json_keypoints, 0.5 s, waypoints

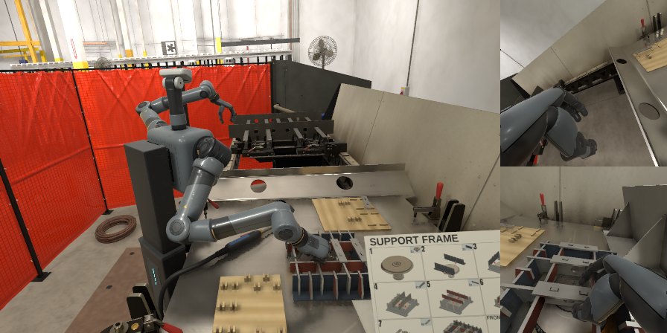R 169 -591 88, 38 29 -88, 49 -87 -7, 21, tips 17 21 123, 26 71 125, 6 44 72, -13 40 65. L 515 241 425, 0 -1 -100, -92 39 0, 45, tips 17 -16 123, 26 -78 125, 6 -77 125, -15 -78 121. Base. Camera -541 -1021 714, 65 68 -34, 70 -71 -5
{"right": {"points": [123.4, -625.4, 194.0, 158.6, -573.4, 89.7, 178.6, -608.8, 86.8], "thumb": [17.0, 20.6, 123.2], "index": [25.8, 71.4, 124.6], "middle": [5.6, 44.4, 72.3], "ring": [-13.2, 40.4, 64.7]}, "left": {"points": [514.6, 241.4, 544.9, 484.7, 253.0, 424.8, 544.6, 228.0, 424.9], "thumb": [17.2, -16.2, 123.2], "index": [26.4, -77.8, 124.6], "middle": [5.6, -77.3, 124.8], "ring": [-15.4, -78.1, 120.6]}, "base": [0.0, 0.0, 0.000]}

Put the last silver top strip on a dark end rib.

{"right": {"points": [179.8, -620.2, 232.6, 215.0, -569.9, 127.5, 234.7, -605.2, 125.0], "thumb": [16.4, 21.0, 123.2], "index": [25.3, 71.6, 124.5], "middle": [5.6, 44.1, 74.0], "ring": [-13.4, 40.5, 65.2]}, "left": {"points": [514.9, 241.2, 544.6, 485.0, 252.8, 424.5, 544.8, 227.9, 424.7], "thumb": [17.1, -16.3, 123.2], "index": [26.6, -78.5, 124.6], "middle": [5.6, -77.5, 124.8], "ring": [-15.4, -78.1, 120.4]}, "base": [0.2, 0.0, 0.000]}
